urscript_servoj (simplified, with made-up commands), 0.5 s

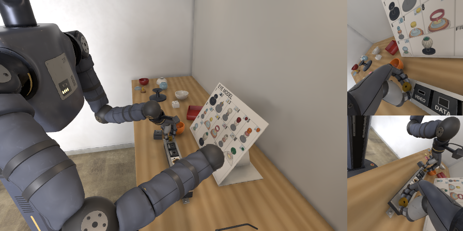R joints 44 30 -56 80 87 -81 -79, 481 -109 61, 0 0 -100, -40 92 0, 19, tips 14 30 124, 24 64 125, 6 65 124, -10 42 56, -22 42 51. L joints 8 9 -32 111 -27 -109 77, 442 173 60, 0 0 -100, -56 -83 0, 19, tips 15 -29 124, 24 -63 125, 6 -63 124, -10 -43 56, -22 -42 51. Torso joints 775. Base. Camera 416 -594 610, 5 87 -49, 100 -6 -1
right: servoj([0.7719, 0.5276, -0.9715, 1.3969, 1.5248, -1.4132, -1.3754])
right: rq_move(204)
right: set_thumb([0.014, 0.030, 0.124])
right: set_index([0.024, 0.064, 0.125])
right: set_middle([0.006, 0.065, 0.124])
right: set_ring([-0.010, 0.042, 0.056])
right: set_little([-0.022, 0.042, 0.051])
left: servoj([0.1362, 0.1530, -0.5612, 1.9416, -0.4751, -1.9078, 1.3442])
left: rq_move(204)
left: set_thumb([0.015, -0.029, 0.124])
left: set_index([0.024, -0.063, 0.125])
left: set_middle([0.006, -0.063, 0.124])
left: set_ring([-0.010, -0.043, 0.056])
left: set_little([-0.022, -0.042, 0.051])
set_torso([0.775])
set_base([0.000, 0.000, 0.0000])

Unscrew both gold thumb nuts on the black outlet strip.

right: servoj([0.6350, 0.6373, -0.9080, 1.6352, 1.3064, -1.1283, -0.8048])
right: rq_move(185)
right: set_thumb([0.014, 0.026, 0.124])
right: set_index([0.024, 0.068, 0.125])
right: set_middle([0.007, 0.069, 0.125])
right: set_ring([-0.011, 0.043, 0.056])
right: set_little([-0.021, 0.042, 0.051])
left: servoj([0.0933, 0.3902, -0.5876, 2.0832, -0.1845, -1.6159, 1.0494])
left: rq_move(187)
left: set_thumb([0.014, -0.025, 0.124])
left: set_index([0.024, -0.067, 0.125])
left: set_middle([0.007, -0.067, 0.124])
left: set_ring([-0.011, -0.043, 0.056])
set_base([0.000, 0.000, 0.0002])
